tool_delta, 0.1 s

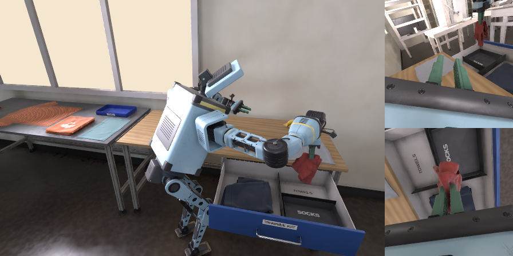R 591 641 953, 10 99 -5, -29 -2 -96, 7. L 382 592 1475, 71 5 -70, -64 46 -62, 21. Base. Camera 1031, -1 44 90, 100 3 0

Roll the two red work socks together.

R492485478501500503501 L500500500500500498502 B500500500
